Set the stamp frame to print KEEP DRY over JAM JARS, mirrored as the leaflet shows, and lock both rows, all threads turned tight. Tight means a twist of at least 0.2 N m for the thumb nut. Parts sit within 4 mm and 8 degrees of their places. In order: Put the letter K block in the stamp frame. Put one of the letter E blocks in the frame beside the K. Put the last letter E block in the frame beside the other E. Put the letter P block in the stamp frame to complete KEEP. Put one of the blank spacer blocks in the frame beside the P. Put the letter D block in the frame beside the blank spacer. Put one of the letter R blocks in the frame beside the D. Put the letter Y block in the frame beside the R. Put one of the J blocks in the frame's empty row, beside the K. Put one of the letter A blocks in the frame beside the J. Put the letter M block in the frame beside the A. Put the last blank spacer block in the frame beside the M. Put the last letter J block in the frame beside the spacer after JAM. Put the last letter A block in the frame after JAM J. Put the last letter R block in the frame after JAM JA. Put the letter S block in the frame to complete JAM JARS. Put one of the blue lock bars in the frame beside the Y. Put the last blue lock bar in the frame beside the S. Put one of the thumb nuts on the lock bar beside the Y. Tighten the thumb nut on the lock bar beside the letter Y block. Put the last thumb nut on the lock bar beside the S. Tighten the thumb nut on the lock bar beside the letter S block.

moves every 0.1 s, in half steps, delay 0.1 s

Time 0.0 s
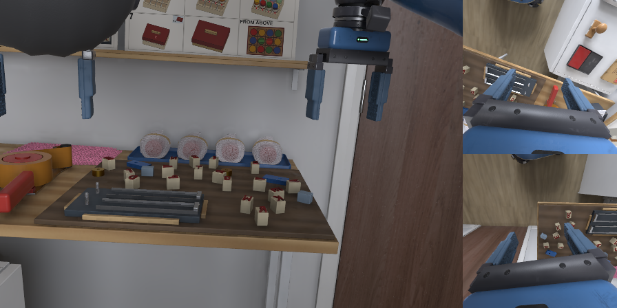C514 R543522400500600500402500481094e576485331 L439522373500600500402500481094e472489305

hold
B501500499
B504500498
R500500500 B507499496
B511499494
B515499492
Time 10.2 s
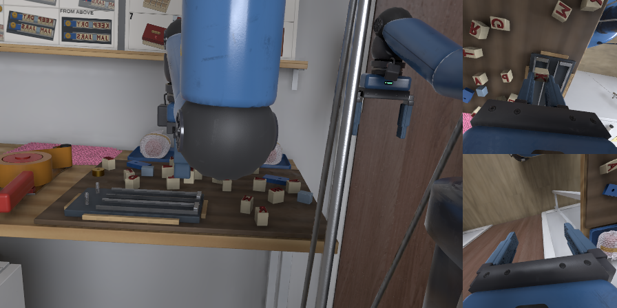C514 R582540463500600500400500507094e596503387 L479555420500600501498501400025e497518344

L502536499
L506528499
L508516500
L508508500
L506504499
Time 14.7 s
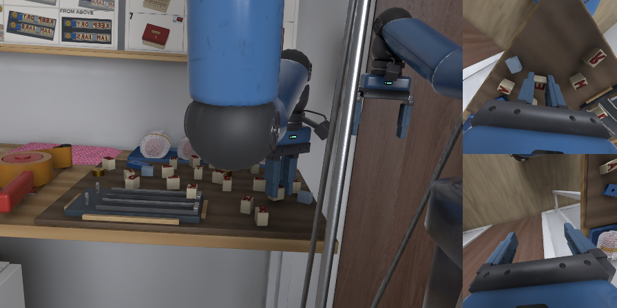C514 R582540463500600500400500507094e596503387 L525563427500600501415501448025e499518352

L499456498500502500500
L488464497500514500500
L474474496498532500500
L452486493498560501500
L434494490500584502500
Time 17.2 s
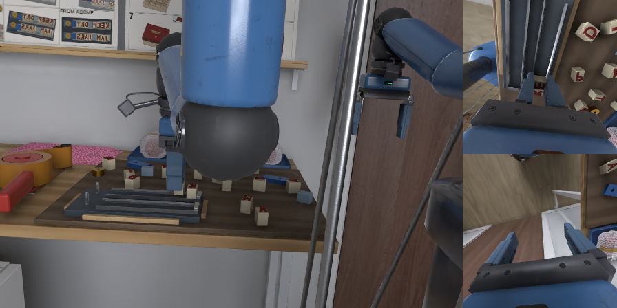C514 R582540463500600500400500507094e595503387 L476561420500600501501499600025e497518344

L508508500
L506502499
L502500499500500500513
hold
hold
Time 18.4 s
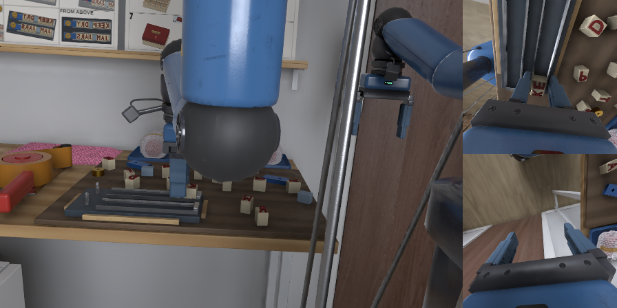C514 R582540463500600500400500507094e596503387 L478563420499600501501499600038e497518343

L500478498
L498478501
L486482513500492500500
L471486528498482500500
L444490554499466498500
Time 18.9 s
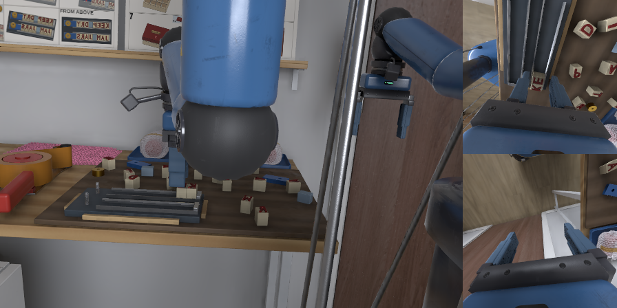C514 R582540462500600500400500507094e596503387 L476558421499600501499499600041e497518345

L419494579500452498500
L408496589500448500500
L406496588500448502500
L406498588500450502500
L407498586502452500500
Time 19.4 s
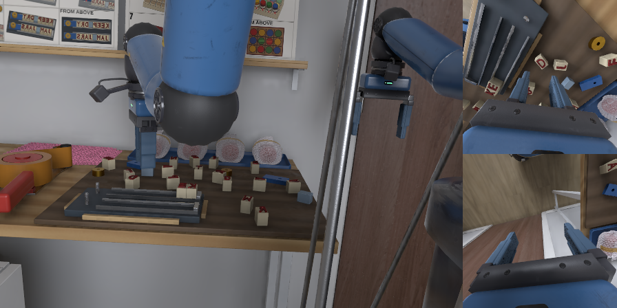C514 R582540463500600500400500507094e596503387 L455556441500600500458500591041e486514369

L406500588502454500500
L411502585502458500500
L435502564501468502500
L460500538501480502500
L484500517
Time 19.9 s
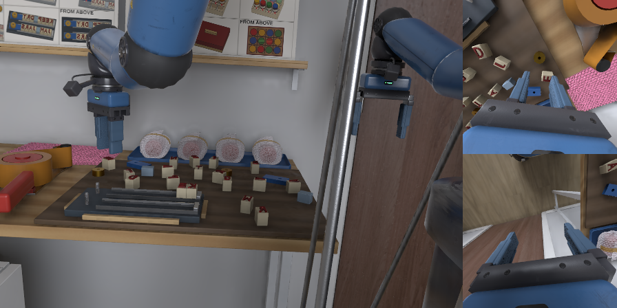C514 R582540463500600500400500507094e596503387 L432557463500600500426500567041e470500393

L497498505502498500500
hold
hold
L500524500500498500500
L502546500500496500500
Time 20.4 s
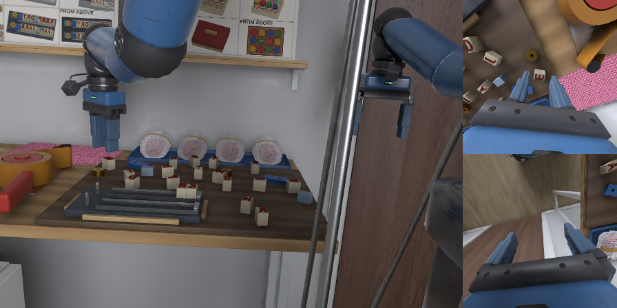C514 R582540462500600500400500507094e596503387 L430556465500600501423500564041e469498395

L502542500500496500500
L500526500500498500471
L500512500
hold
hold
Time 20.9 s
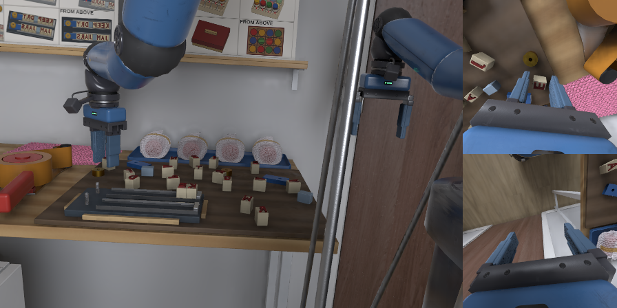C514 R582540463500600500400500507094e595503387 L430566466500600500421500562041e468497396

hold
hold
L500496500
L500484498
L500470498
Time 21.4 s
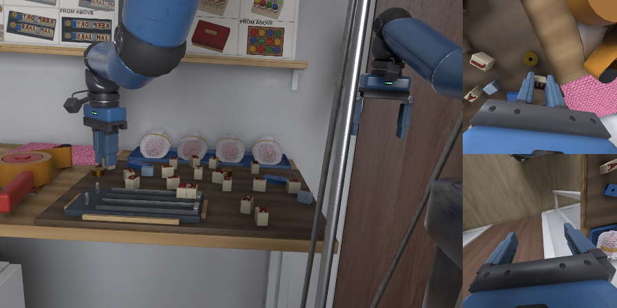C514 R582540463500600500400500507094e596503387 L430565466500600500421500562025e469497396

L500458498
L503456497500502500500
L512464486500508500500
L526476471500514500500
L548486446500528500500
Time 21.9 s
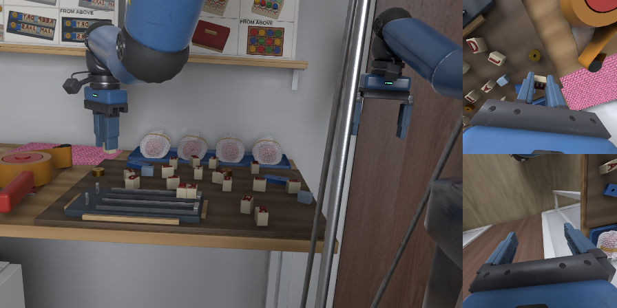C514 R582540463500600500400500507094e596503387 L432555463500600501424499565025e470499394

L570492422498542500500
L579496410498548500500
L582498409500550500500
L581502411500550500500
L579504410498552500500
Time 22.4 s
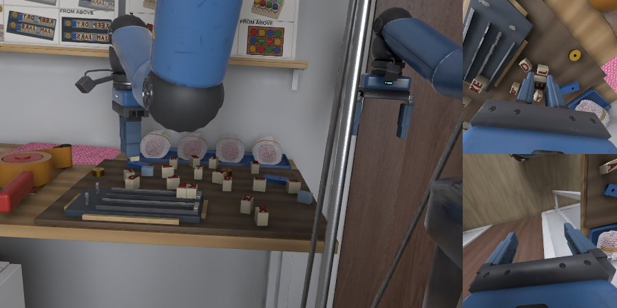C514 R582540463500600500400500507094e595503387 L451553442499600502456498590025e483512373

L579506410498554500500
L576506416498552500500
L557506436498540500500
L535504459498526500500
L517502481
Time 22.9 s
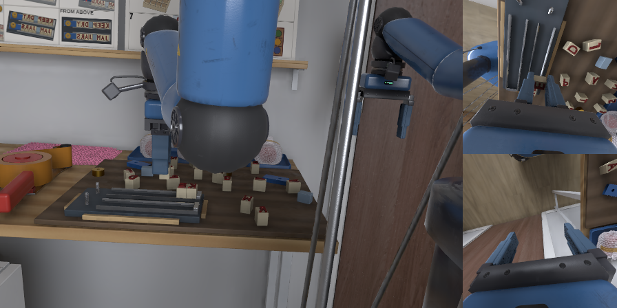C514 R582540462500600500400500507094e595503387 L470554421499600501498499600025e495518349

L505502497500504500500
hold
hold
L500518498
L502536499
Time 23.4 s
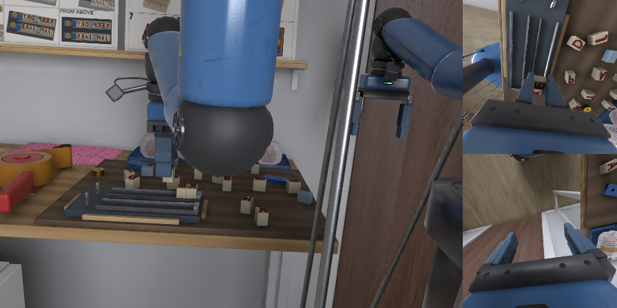C514 R582540463500600500400500507094e595503387 L471555420499600501502499600025e496518347

L504538499
L506528501
L508518502
L508508500
L506502499
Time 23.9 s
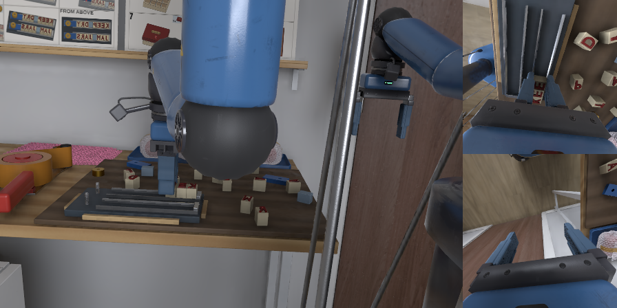C514 R582540463500600500400500507094e596503387 L472563420499600500501500600025e497518345

L504502499500500498513
hold
hold
hold
hold
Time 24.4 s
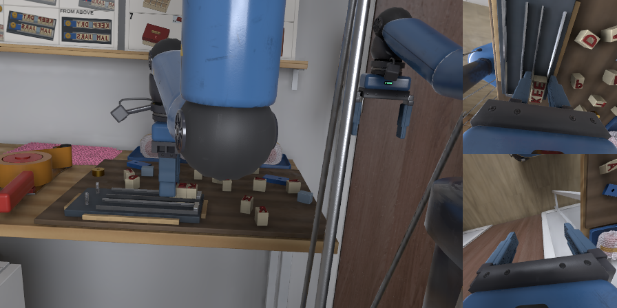C514 R582540463500600500400500507094e595503387 L473563420500600501502499600038e497518344

hold
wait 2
L500490500
L500482500500500500503
L500478500
L500478500500498500500
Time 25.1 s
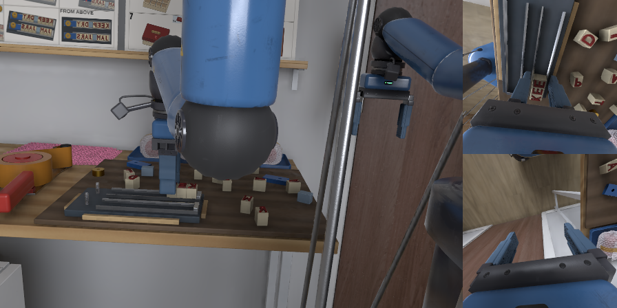C514 R582540463500600500400500507094e596503387 L473561420500600501502499600038e497518344

L501480506500486500500
L499486514500468500500
L498492526500438500500
L497496536500410500500
L496496542500400500500
